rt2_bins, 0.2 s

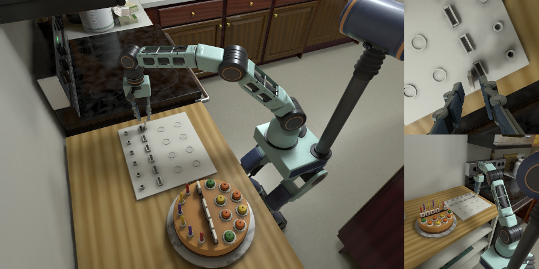R 575 -260 966, 0 1 -100, 97 -24 0, 28. Base. Camera 672 581 1759, -27 -61 -75, -92 39 1

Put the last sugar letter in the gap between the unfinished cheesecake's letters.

0 128 127 127 128 128 126 221 128 128 128
